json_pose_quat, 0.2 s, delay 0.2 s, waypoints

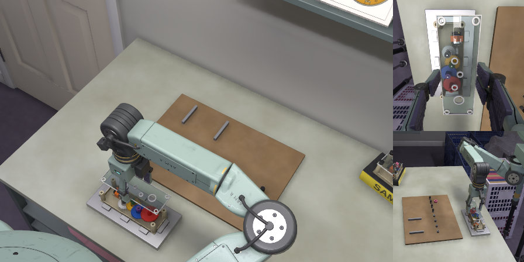R 518 242 107, 1 0 -100, 99 14 1, 59. Base. Camera 148 -277 1148, 46 40 -80, 66 -75 1
{"arm": {"position": [0.518, 0.242, 0.107], "rotation": [0.004, 0.655, 0.756, 0.002], "gripper": 0.059}, "base": [0.000, 0.000, 0.000]}

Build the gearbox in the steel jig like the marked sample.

{"arm": {"position": [0.501, 0.240, 0.084], "rotation": [0.001, 0.655, 0.756, 0.002], "gripper": 0.050}}
